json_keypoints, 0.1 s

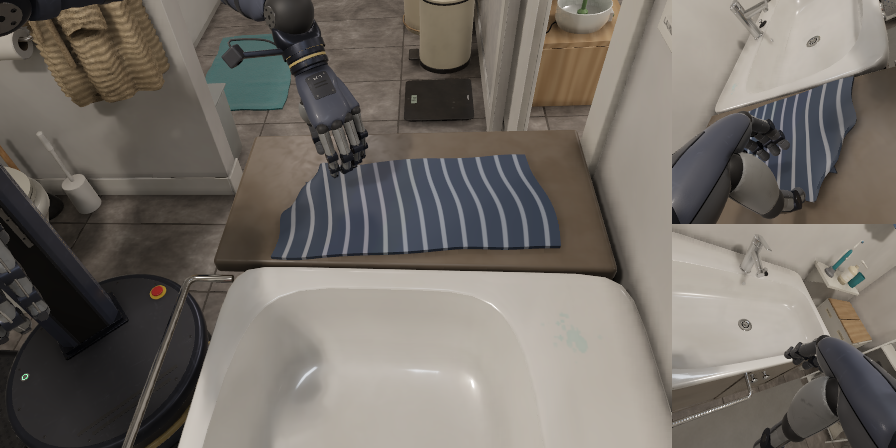R 553 102 1092, 0 0 -100, 100 0 0, 96, tips 15 -12 123, 21 106 124, 4 106 125, -13 107 122, -28 104 102. L 443 520 893, 5 -1 -100, -97 23 -5, 49, tips 15 -15 125, 21 -80 125, 4 -80 125, -13 -80 122, -27 -81 109. Camera 980 195 1434, -58 34 -74, 61 78 -12
{"right": {"points": [552.8, 101.8, 1212.2, 495.2, 101.9, 1092.0, 611.2, 101.9, 1092.3], "thumb": [14.9, -12.0, 123.1], "index": [21.1, 105.6, 124.2], "middle": [3.9, 106.3, 125.3], "ring": [-12.6, 106.7, 121.6], "little": [-28.2, 104.3, 102.2]}, "left": {"points": [436.8, 521.7, 1012.7, 408.9, 527.9, 891.1, 476.3, 512.2, 894.6], "thumb": [15.3, -15.4, 124.5], "index": [20.9, -79.6, 125.5], "middle": [4.4, -79.7, 125.2], "ring": [-12.7, -80.2, 121.7], "little": [-27.5, -81.4, 109.3]}}

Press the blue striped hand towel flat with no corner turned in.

{"right": {"points": [552.5, 101.6, 1212.2, 494.9, 101.6, 1092.0, 610.9, 101.6, 1092.4]}, "left": {"points": [434.2, 536.7, 1008.6, 417.5, 542.8, 887.3, 464.3, 526.2, 890.3], "thumb": [15.8, -26.3, 123.0], "index": [20.9, -73.1, 124.9], "middle": [4.4, -77.3, 124.7], "ring": [-12.7, -80.0, 121.7], "little": [-27.5, -81.0, 109.1]}}
